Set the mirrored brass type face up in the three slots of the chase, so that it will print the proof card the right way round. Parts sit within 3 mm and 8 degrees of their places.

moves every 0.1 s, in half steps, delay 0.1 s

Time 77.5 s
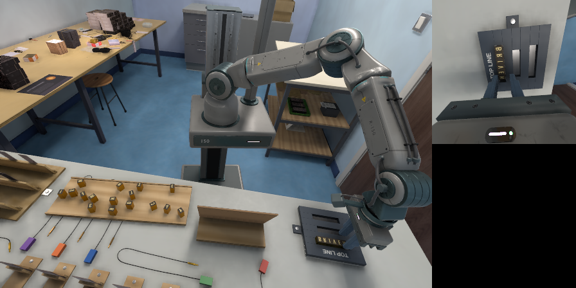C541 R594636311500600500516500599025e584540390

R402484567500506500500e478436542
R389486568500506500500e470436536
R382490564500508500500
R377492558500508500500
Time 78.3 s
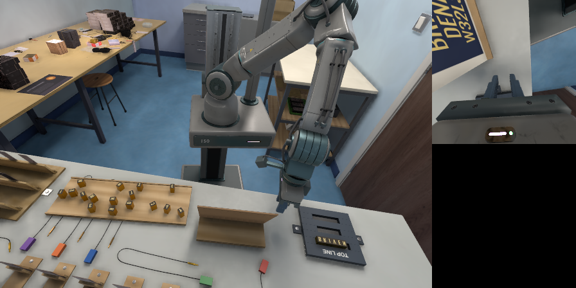C541 R551632334501600500526500597025e569517398

R366496527501508502500
R364498522501508502500
R363498520501506502500
R364498517500506500500
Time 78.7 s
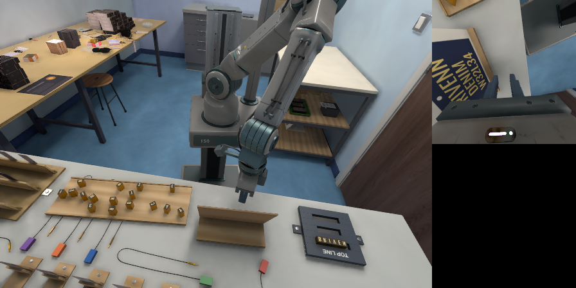C541 R525632340500600500531500595025e558511393

R364498516500508500500
R363500514501508502500e435504449
R364500511501508502500e436512446
R366502510501508502500e432514446
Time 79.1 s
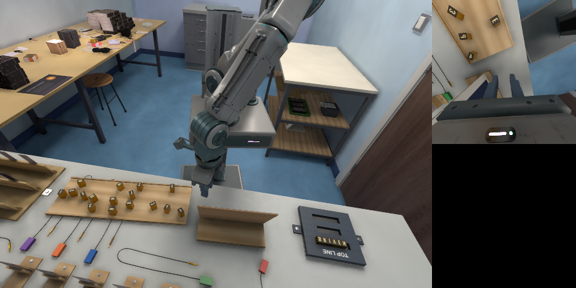C541 R498631343501600500535500594025e543510384

R364502511500508500500e424516447
R365502513500506500500
R364504516501506502500
R366504517501508502500
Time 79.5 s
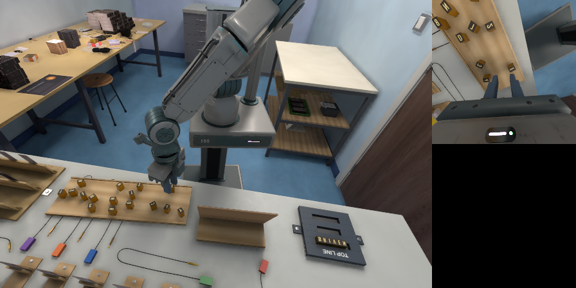C541 R470632345501600500540500592025e528513373

R369506518500508500500
R378508518500506500500e414532466
R394510520498506501500e426532472
R416510517e441526479
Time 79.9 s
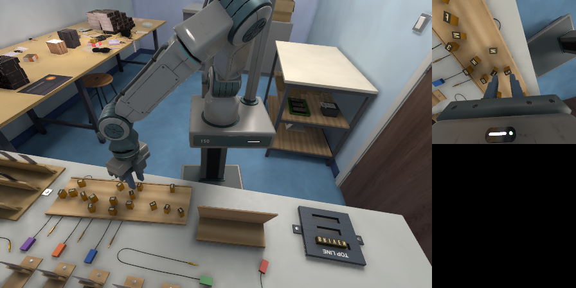C541 R444633349501600500545499590025e510519365

R444508512501504502500e459518489
R466506508501502502500e474512494
R484504504
hold
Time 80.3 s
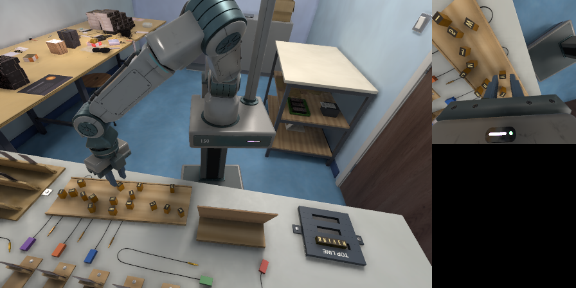C541 R431635351500600500547499588025e500523362

hold
R502500499
hold
hold
